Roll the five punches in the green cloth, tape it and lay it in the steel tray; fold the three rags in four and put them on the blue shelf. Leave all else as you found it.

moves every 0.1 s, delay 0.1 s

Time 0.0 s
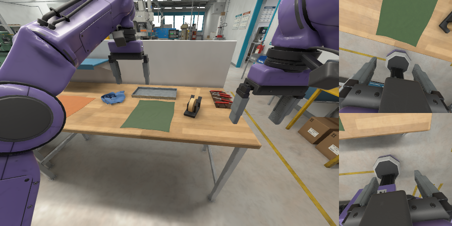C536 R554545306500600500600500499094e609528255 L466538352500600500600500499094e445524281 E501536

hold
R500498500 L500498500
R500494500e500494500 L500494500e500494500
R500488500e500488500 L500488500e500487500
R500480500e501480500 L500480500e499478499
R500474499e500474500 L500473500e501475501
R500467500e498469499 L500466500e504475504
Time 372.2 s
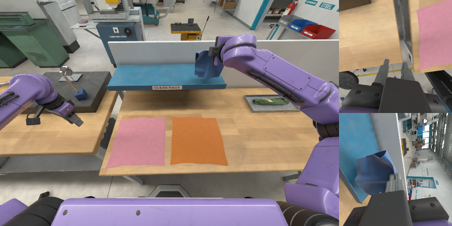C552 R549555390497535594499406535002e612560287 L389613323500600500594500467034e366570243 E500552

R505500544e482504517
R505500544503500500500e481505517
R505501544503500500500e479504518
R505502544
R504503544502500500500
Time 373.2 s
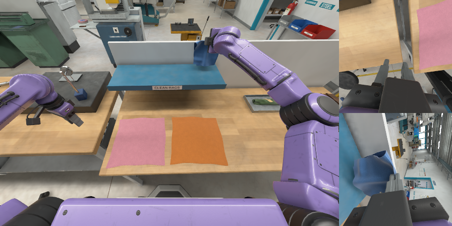C552 R551559424497531595499405531002e594561300 L389613323500600500594500467034e366570243 E500552

R500508516
hold
hold
hold
hold
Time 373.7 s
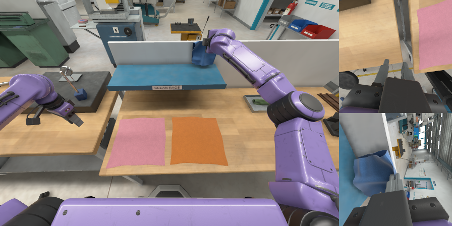C552 R551561428497531595499405531002e590562302 L389613323500600500594500467034e366570243 E500552

hold
hold
hold
hold
hold
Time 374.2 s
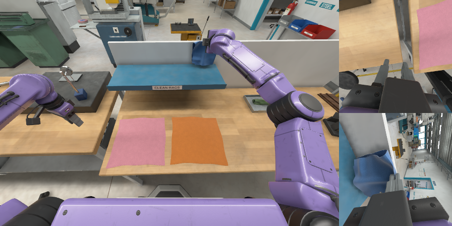C552 R551561428497531595499405531002e590562302 L389613323500600500594500467034e366570243 E500552

R500504498
R500508496
R500513492
R500515487
R501515482
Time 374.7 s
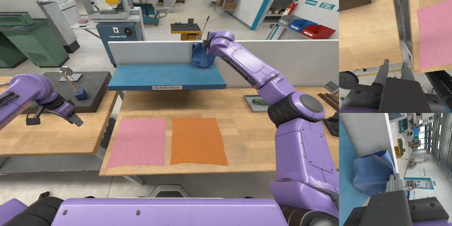C552 R551564426497531595499405531002e593564301 L389613323500600500594500467034e366570243 E500552

R500513478
R501512477
R501513477e520509489
R501514478e518510490
R501515478e518511489
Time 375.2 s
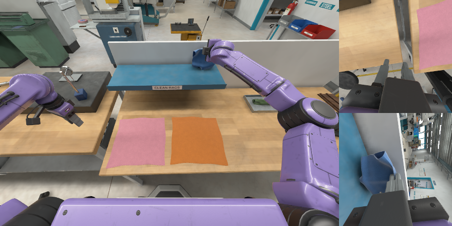C552 R551569418497531595499405531002e601567297 L389613323500600500594500467034e366570244 E500552

R500516479
R501517479
R500517480
R500518480
R500518480
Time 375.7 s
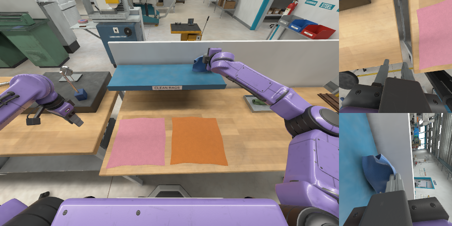C552 R552576410497531595499405531002e607570293 L389613323500600500594500467034e366570243 E500552

R501518480
R501519481499500500500
R501519481
R500519481498500500500
R500519481498500500500
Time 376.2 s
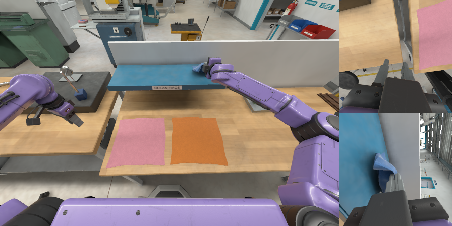C552 R552583402497532595499405531002e612572289 L389613323500600500594500467034e366570243 E500552

R500519481
R501519480498500501500e509510490
R501519480497500500500
R502518480496500500500
R501515483
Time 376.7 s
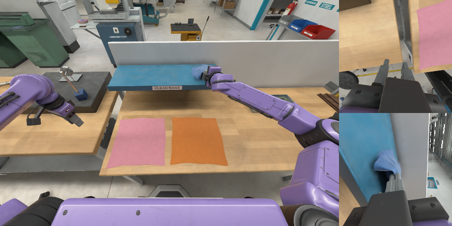C552 R552591395497534594499406534002e615576285 L389614323500600500594500467034e366570243 E500552

R500511486497500500500
R500507491
hold
hold
hold
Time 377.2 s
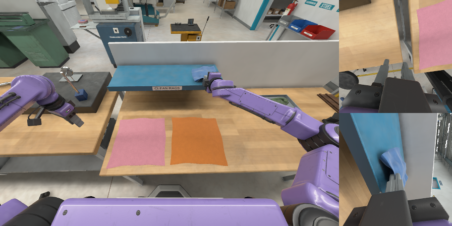C552 R552595390497537593499407537002e617577284 L389614323500600500594500467034e366570243 E500552

R500500500
hold
R500499500500500500514
R500498500
R500497500
R500496498
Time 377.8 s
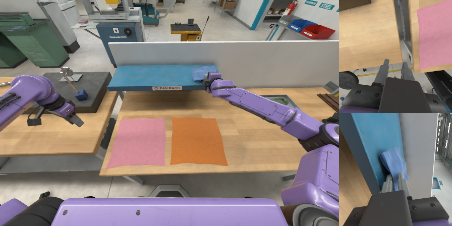C552 R552595390497537593499407537016e617576284 L389614323500600500594500467034e366570243 E500552

R500495495
R500493488
R501490479
R501487470
R501484463
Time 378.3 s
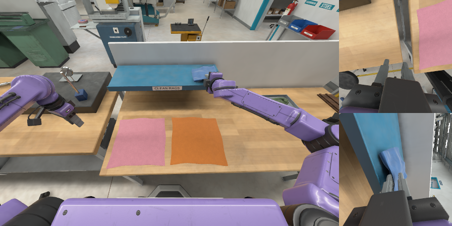C552 R553591383497537593499407537016e619575281 L389614323500600500594500467034e366570243 E500552

R502483458
R502483459
R501488469
hold
hold
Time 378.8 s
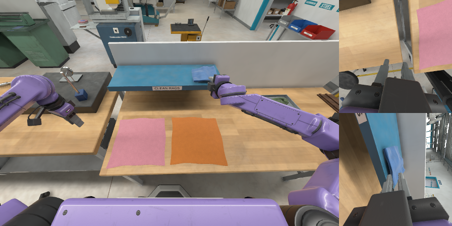C552 R553586371497537593499407537016e624572274 L389614323500600500594500467034e366571244 E500552

hold
hold
hold
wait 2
R502504495497500500524 L513501500500503500506
R503508491493500500500 L527501500500507500500
